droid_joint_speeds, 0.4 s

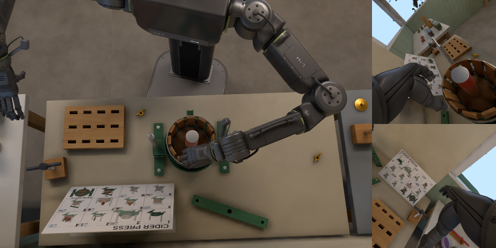R joints 141 98 -118 117 94 -70 1, 433 -399 1140, 10 4 -99, 94 34 10, 81, tips 13 -31 89, 18 110 90, 3 111 91, -10 111 88, -26 106 69. L joints 80 58 -78 114 96 -61 -15, 467 143 1032, -2 2 -100, -37 93 3, 60, tips 12 -4 106, 18 -77 106, 4 -76 105, -11 -77 102, -23 -77 91. Torso joints 748. Base. Camera 591 137 2048, -20 -5 -98, -23 97 0

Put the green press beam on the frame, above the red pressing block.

[0.00, 0.00, 0.00, 0.00, 0.00, 0.00, 0.00, 0.00, 0.000, 0.000, 0.000, 0.000, 0.000, 0.000, 0.000, 0.000, 0.000, 0.000, 0.000, 0.000, 0.000, 0.000, 0.000, -0.10, 0.03, -0.19, -0.55, -0.55, 0.32, 0.72, 0.29, 0.000, -0.003, 0.001, 0.000, 0.005, 0.000, 0.000, 0.005, 0.000, 0.000, 0.000, 0.000, 0.000, 0.000, 0.000, -0.002, 0.000, 0.000, 0.000]
